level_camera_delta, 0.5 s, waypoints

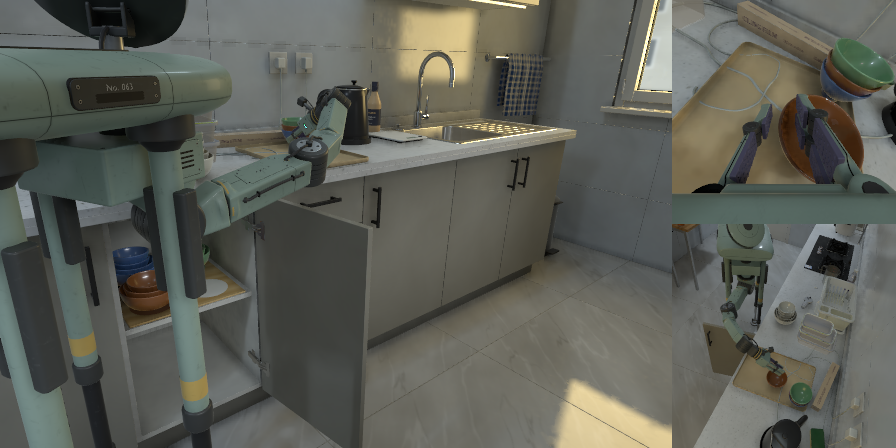R -136 252 1575, -57 52 64, 60 -28 75, 30. Base. Camera 1150, 1 34 94, 100 -2 0

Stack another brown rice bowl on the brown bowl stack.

R500503500500500500470 B500500500
